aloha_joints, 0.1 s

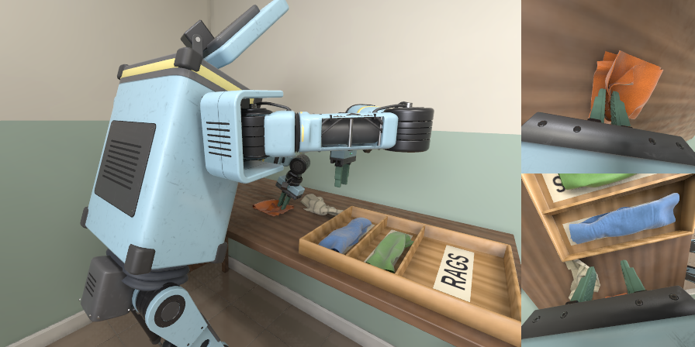R joints 113 52 -92 104 93 -91 -39, 480 -274 1020, 0 0 -100, -100 -1 0, 45. L joints 99 -9 -104 62 82 -96 72, 477 -20 868, -1 38 -93, 0 93 38, 11. Torso joints 468. Base. Camera -368 -630 1246, 74 64 -22, 66 -75 2
[1.726, -0.153, -1.821, 1.075, 1.424, -1.668, 1.263, 0.10, 1.969, 0.913, -1.608, 1.820, 1.626, -1.582, -0.677, 0.41, 0.468, 0.000, 0.000, 0.000]

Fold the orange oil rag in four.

[1.726, -0.155, -1.820, 1.079, 1.419, -1.664, 1.271, 0.15, 1.969, 0.914, -1.608, 1.820, 1.626, -1.582, -0.677, 0.41, 0.468, 0.000, 0.000, 0.000]
